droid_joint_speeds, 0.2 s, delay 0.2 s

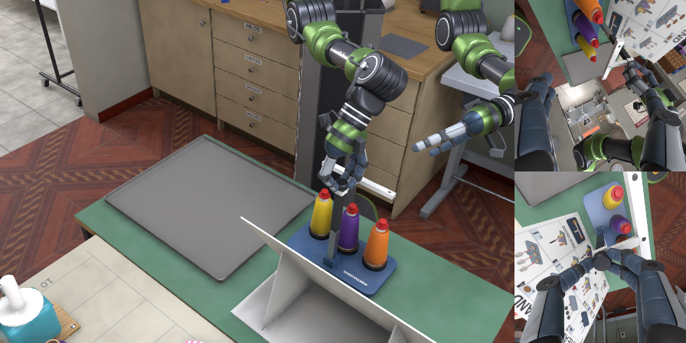R joints -18 36 65 -38 -88 -109, 689 -94 1092, 0 1 -100, -56 83 1, 16, tips 0 -16 144, 12 17 146, -12 17 146. L joints 9 21 77 80 -76 136, 627 90 1140, -7 -78 -62, 70 -48 53, 126, tips 0 75 145, 12 -74 147, -12 -74 147. Torso joints 826. Base. Camera 1504 -257 1787, -77 -1 -63, -1 100 0

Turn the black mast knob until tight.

[0.05, 0.38, -0.69, 0.31, -0.54, 1.28, 0.99, 0.000, 0.000, 0.000, 0.000, 0.000, 0.000, 0.000, 0.000, 0.000, 0.00, 0.00, 0.00, 0.00, 0.00, 0.00, 0.00, 0.000, 0.000, 0.000, 0.000, 0.000, 0.000, 0.000, 0.000, 0.000, 0.000, 0.000, 0.000, 0.00]
